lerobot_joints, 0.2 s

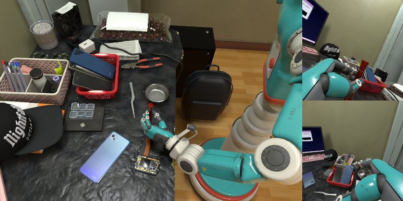R joints 84 44 -37 91 -89 71 -128, 423 -94 344, -5 79 -61, 99 10 5, 63, tips 10 -8 81, 14 69 82, 3 70 83, -8 70 80, -19 69 68. L joints 20 64 -49 81 49 45 91, 386 239 101, 49 -87 -2, -84 -47 -27, 6, tips 12 -25 81, 13 -42 84, 2 -40 83, -9 -39 80, -14 -26 40. Torso joints 298. Camera 300 585 632, 15 -59 -80, -96 -27 2
{"right_j1.pos": 83.8, "right_j2.pos": 44.3, "right_j3.pos": -37.3, "right_j4.pos": 90.6, "right_j5.pos": -88.9, "right_j6.pos": 71.4, "right_j7.pos": -128.1, "right_grip.pos": 100, "right_thumb_x.pos": 9.8, "right_thumb_y.pos": -7.6, "right_thumb_z.pos": 81.3, "right_index_x.pos": 13.9, "right_index_y.pos": 69.4, "right_index_z.pos": 82.1, "right_middle_x.pos": 2.6, "right_middle_y.pos": 69.8, "right_middle_z.pos": 82.7, "right_ring_x.pos": -8.3, "right_ring_y.pos": 70.1, "right_ring_z.pos": 80.3, "right_little_x.pos": -18.6, "right_little_y.pos": 68.6, "right_little_z.pos": 67.6, "left_j1.pos": 19.5, "left_j2.pos": 64.4, "left_j3.pos": -48.6, "left_j4.pos": 81.2, "left_j5.pos": 48.7, "left_j6.pos": 44.6, "left_j7.pos": 91.0, "left_grip.pos": 10, "left_thumb_x.pos": 12.4, "left_thumb_y.pos": -25.4, "left_thumb_z.pos": 81.2, "left_index_x.pos": 13.3, "left_index_y.pos": -42.3, "left_index_z.pos": 84.1, "left_middle_x.pos": 2.4, "left_middle_y.pos": -40.4, "left_middle_z.pos": 83.4, "left_ring_x.pos": -8.5, "left_ring_y.pos": -38.6, "left_ring_z.pos": 80.5, "left_little_x.pos": -14.3, "left_little_y.pos": -25.8, "left_little_z.pos": 39.8, "t1.pos": 298.4}

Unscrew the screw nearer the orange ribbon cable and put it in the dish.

{"right_j1.pos": 83.8, "right_j2.pos": 44.4, "right_j3.pos": -37.3, "right_j4.pos": 90.7, "right_j5.pos": -88.9, "right_j6.pos": 71.4, "right_j7.pos": -128.0, "right_grip.pos": 100, "right_thumb_x.pos": 9.8, "right_thumb_y.pos": -7.6, "right_thumb_z.pos": 81.3, "right_index_x.pos": 13.9, "right_index_y.pos": 69.4, "right_index_z.pos": 82.1, "right_middle_x.pos": 2.6, "right_middle_y.pos": 69.8, "right_middle_z.pos": 82.7, "right_ring_x.pos": -8.3, "right_ring_y.pos": 70.0, "right_ring_z.pos": 80.3, "right_little_x.pos": -18.6, "right_little_y.pos": 68.6, "right_little_z.pos": 67.6, "left_j1.pos": 23.5, "left_j2.pos": 64.1, "left_j3.pos": -52.2, "left_j4.pos": 77.2, "left_j5.pos": 42.6, "left_j6.pos": 47.3, "left_j7.pos": 98.5, "left_grip.pos": 0, "left_thumb_x.pos": 11.1, "left_thumb_y.pos": -39.0, "left_thumb_z.pos": 75.2, "left_index_x.pos": 13.1, "left_index_y.pos": -31.5, "left_index_z.pos": 80.8, "left_middle_x.pos": 2.8, "left_middle_y.pos": -35.0, "left_middle_z.pos": 81.1, "left_ring_x.pos": -8.3, "left_ring_y.pos": -37.6, "left_ring_z.pos": 80.2, "left_little_x.pos": -13.5, "left_little_y.pos": -25.9, "left_little_z.pos": 39.5, "t1.pos": 298.4}
